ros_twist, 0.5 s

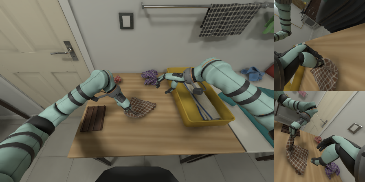R 473 -123 212, 1 31 -95, 59 77 26, 35, tips 13 16 105, 18 63 106, 3 63 105. L 423 53 108, 15 -9 -98, 56 83 0, 0, tips 15 -40 103, 19 -45 106, 4 -34 103. Base. Head 0 40. Camera 148 -1 558, 67 0 -74, 0 -100 0

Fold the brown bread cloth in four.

right_twist: {linear: {x: 0.022, y: 0.048, z: -0.027}, angular: {x: -0.10, y: 0.02, z: -0.29}}
right_gripper: {position: 0.040}
right_thumb: {thumb_x: 0.000, thumb_y: -0.006, thumb_z: 0.000}
right_index: {index_x: 0.000, index_y: 0.004, index_z: 0.000}
right_middle: {middle_x: 0.000, middle_y: 0.004, middle_z: 0.000}
left_twist: {linear: {x: -0.022, y: 0.004, z: -0.016}, angular: {x: -0.04, y: -0.01, z: 0.08}}
left_gripper: {position: 0.000}
left_thumb: {thumb_x: 0.000, thumb_y: 0.000, thumb_z: 0.000}
left_index: {index_x: 0.000, index_y: 0.000, index_z: 0.000}
left_middle: {middle_x: 0.000, middle_y: 0.000, middle_z: 0.000}
cmd_vel: {linear: {x: 0.000, y: 0.000}, angular: {z: 0.000}}
head: {pan: 0.00, tilt: 0.00}
